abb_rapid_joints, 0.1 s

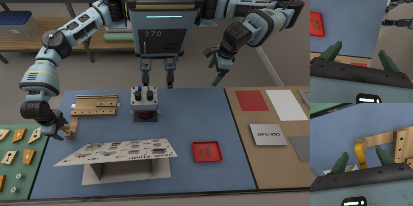R joints 99 51 -94 50 93 -78 -89, 571 -521 906, 0 1 -100, -100 2 0, 76. L joints 129 53 -99 119 -73 87 149, 401 216 1096, -1 -8 -100, -99 11 0, 104. Torso joints 473. Base. Camera 880 -94 1643, -52 5 -85, 6 100 2
T_ROB_R: MoveAbsJ [98.8,50.7,-93.7,50.3,92.8,-78.2,-89.2], vmax, fine, tool0;
T_ROB_R: g_MoveTo 76.5;
T_ROB_L: MoveAbsJ [128.9,53.1,-98.9,119.4,-72.6,86.8,149.3], vmax, fine, tool0;
T_ROB_L: g_MoveTo 104.0;
Set_torso [472.9];
Set_base [0.0,0.0,0.0];

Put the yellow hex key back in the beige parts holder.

T_ROB_R: MoveAbsJ [98.8,50.7,-93.7,50.4,92.7,-78.2,-89.2], vmax, fine, tool0;
T_ROB_R: g_MoveTo 79.7;
